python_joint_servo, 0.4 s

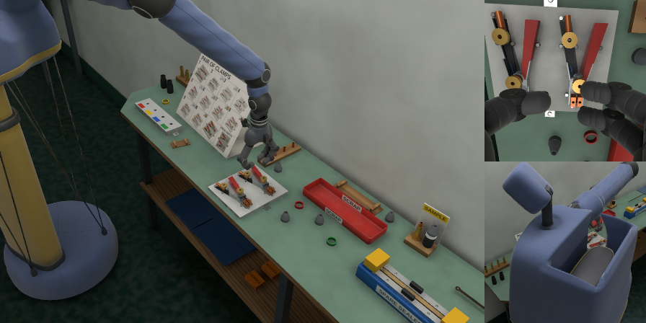R joints 49 103 -96 85 -44 12 97, 255 -993 125, 0 -1 -100, 93 -36 0, 28, tips 0 -27 159, 15 24 160, -15 24 160. Torso joints 912. Base. Camera -876 -1595 1163, 67 40 -63, 52 -85 2
arm.servo_j([0.855, 1.804, -1.679, 1.475, -0.768, 0.202, 1.696])
arm.gripper.move(0.028)
arm.move_thumb(0.000, -0.027, 0.159)
arm.move_index(0.015, 0.024, 0.160)
arm.move_middle(-0.015, 0.024, 0.160)
torso.move(0.912)
base.move(0.000, 0.000, 0.000)

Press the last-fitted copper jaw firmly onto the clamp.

arm.servo_j([0.867, 1.875, -1.661, 1.615, -0.794, 0.154, 1.738])
arm.gripper.move(0.078)
arm.move_thumb(0.000, -0.051, 0.176)
arm.move_index(0.015, 0.051, 0.178)
arm.move_middle(-0.015, 0.050, 0.178)
torso.move(0.914)
base.move(0.000, 0.000, -0.001)
